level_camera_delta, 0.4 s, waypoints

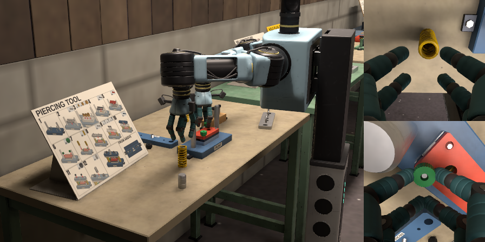R 76 584 1820, 0 100 0, 18 0 -98, 17, tips 18 -17 130, 19 17 131, -19 5 127, -19 -5 127. L -4 546 1571, 1 100 0, 52 0 85, 33, tips 19 25 131, 19 -25 131, -19 -25 131, -19 25 131. Base. Camera 665, 0 30 95, 100 1 0

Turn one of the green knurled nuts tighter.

R500499504500523500485t501525488i499462475m500474481r500526481 L500500500500500500501t500500500i500500500m500500500r500500500 B500500500
